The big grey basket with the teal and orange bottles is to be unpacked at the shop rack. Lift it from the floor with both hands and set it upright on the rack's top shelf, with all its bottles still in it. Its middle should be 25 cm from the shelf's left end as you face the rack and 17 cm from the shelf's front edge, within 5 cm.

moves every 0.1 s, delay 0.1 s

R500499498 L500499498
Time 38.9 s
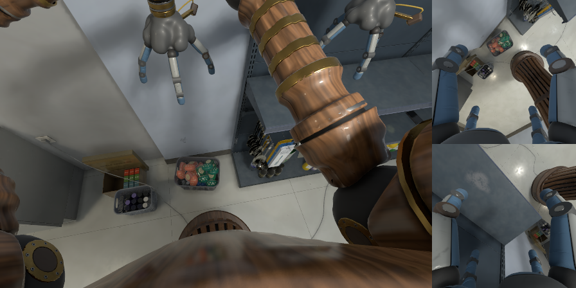C563 R613604395500600500402500481196t500390679i609500679m500609679r391500679e518537355 L471602366500600500598500519195t500610679i610500679m500390679r390500679e378544322

R493501498499501501500 L497506499501502499500
R481504497498503502500 L492517501502504497500
R469506496496505503500 L486528503502507496500
R460508495494506505500 L480537504503509495500
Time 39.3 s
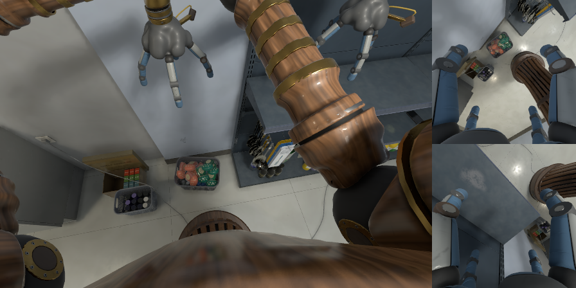C562 R606606395497600496401497486196t500390679i609500679m500609679r391500679e513538353 L468609367503600501599497513195t500610679i610500679m500390679r390500679e373550319

R454511495492507508500 L478543505504510493500
R452513495490508509500 L477546506504511492500
R453513495489508510500e493495495 L478548505504512493500
R454514495489508511500e499487496 L479549505504512493500
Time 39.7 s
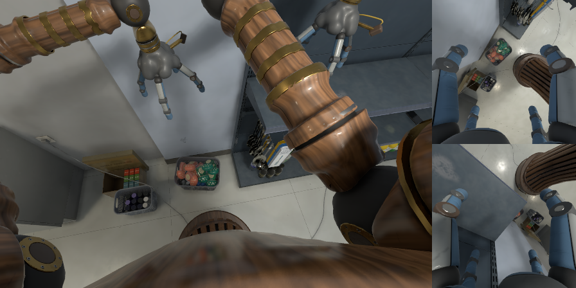C563 R585611392484597483401483499196t500390679i609500679m500609679r391500679e508538350 L460630370515599505599486495195t500610679i610500679m500390679r390500679e363568310

R456514495489509511500e501491498 L479549506504512493500
R457515496489509510500e503490499 L479549506504512493500
R457515496489508509500e503494500 L479548506504512492500
R457516496489508509500e501501501 L478548506504512492500
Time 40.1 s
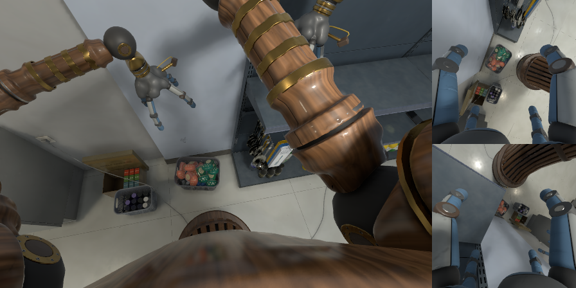C562 R564618390467590470406471516196t500390679i609500679m500609679r391500679e507533348 L450652374527596507594475475195t500610679i610500679m500390679r390500679e355586298

R458518496490508507500e502497500 L478549506504512493500
R459519497492508506500e499499499 L478549507504511493500
R458521497493508505500e493508498 L479549507504511493500
R458524496493507504500 L479548506504511494500
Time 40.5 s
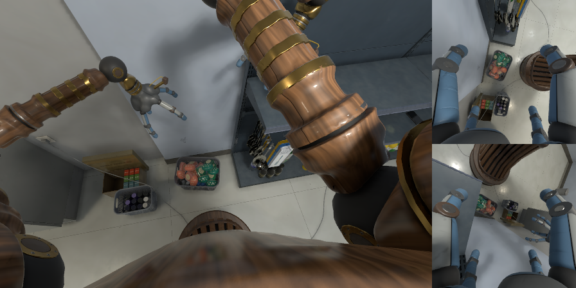C562 R545626389456582463411466532196t500390679i609500679m500609679r391500679e504533347 L441674377540592505584466457195t500610679i610500679m500390679r390500679e353602287

R457525496494507503500 L480547506504511494500
R457527496496507501500 L480547507504510494500
R457529495497506500500 L481545506503509495500
R457529495498505500500 L482541505503508495500
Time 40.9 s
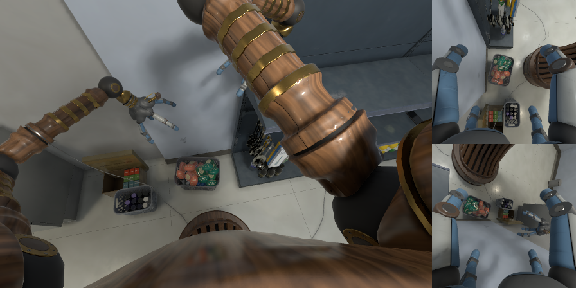C562 R525638387451578461416468543196t500390679i609500679m500609679r391500679e496539343 L432695380549587502572461443195t500610679i610500679m500390679r390500679e357614283

R458529496499504500500 L484538505503507496500
R458530496500504499500 L485536505503507497500
R457530496500504499500 L486533505503506497500
R458531495501503498500 L487531504502505497500
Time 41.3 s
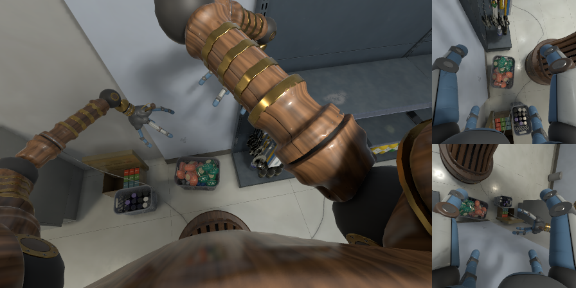C562 R505652385449578463418470549196t500390679i609500679m500609679r391500679e488545337 L425712383556583500562459433195t500610679i610500679m500390679r390500679e364622285

R460530495501503498500e480523486 L489529503502505498500
R461528496501503499500e481523485 L490525503502504499500
R467524496e487517489 L492520503502503499500
R475518497501501499500e491513492 L494515502501503499500
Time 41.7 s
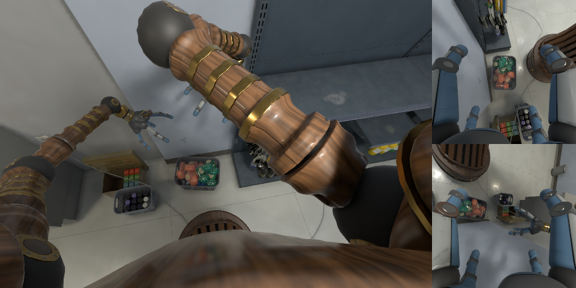C562 R488665384450579465419472551196t500390679i609500679m500609679r391500679e480553331 L420724384559581498556458428195t500610679i610500679m500390679r390500679e371627289

R485511498 L497509500
R495505498501501500500
hold
hold
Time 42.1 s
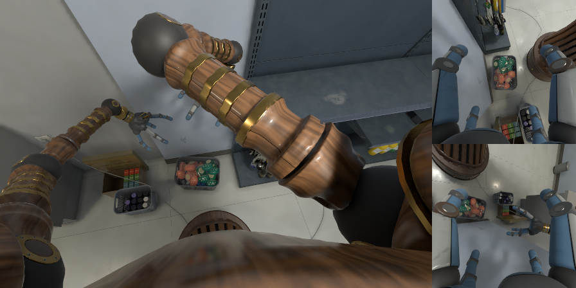C562 R483668384450580466419472552196t500390679i609500679m500609679r391500679e478555329 L419726384559581497554458427195t500610679i610500679m500390679r390500679e372627290

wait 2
R502499499
R503498498
L502498499
hold
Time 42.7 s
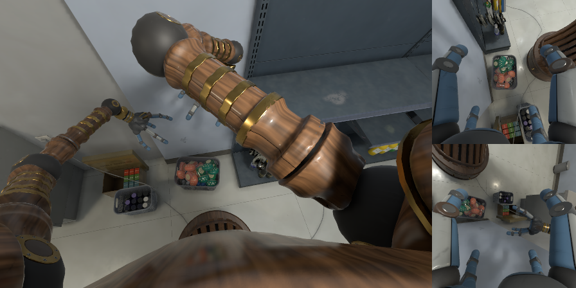C562 R484668383450580466419472552196t500390679i609500679m500609679r391500679e478555329 L419726385559581497555458428195t500610679i610500679m500390679r390500679e372627290

hold
hold
R501501499 L501499499
R501503499 L501502499e505505502
R502506499e502510503 L501505499e505509502
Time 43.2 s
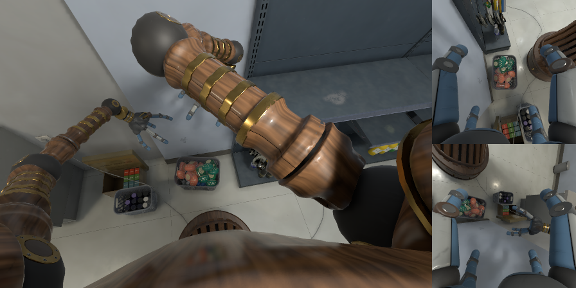C562 R483668383450580466419472552196t500390679i609500679m500609679r391500679e478555329 L419726385559581498555458428195t500610679i610500679m500390679r390500679e372628290

R502509499e502513503 L501509498e504511503
R501511499e502516502 L501512499e503513504
R501515499e502519502 L501515499e503516504
R501518499e502522502 L501517499e503518504
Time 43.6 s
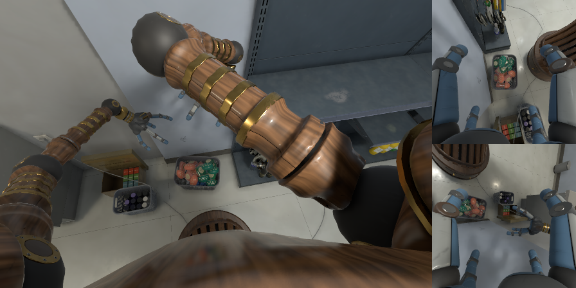C562 R483668383450580466419472552196t500390679i609500679m500609679r391500679e478556329 L419726385559581498555458428195t500610679i610500679m500390679r390500679e372629290

R501520499e502525503 L501519499e504521504
R501523499e502527503 L501523499e505523504
R502526499e503528503 L501526499e506524505
R502526499e503528503 L501525499e506523505
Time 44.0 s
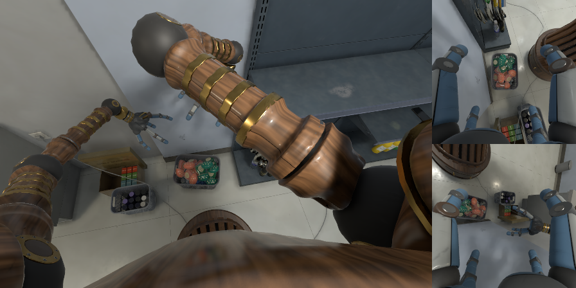C562 R483669383450580466419472552196t500390679i609500679m500609679r391500679e478557329 L419727385559581498555458428195t500610679i610500679m500390679r390500679e373630290

R501523499e502526503 L502522499e504522504
R501521499e502525502 L502521499e504522504
R501520499e502525502 L501520499e503522503
R501521499e502525502 L501521499e504522503
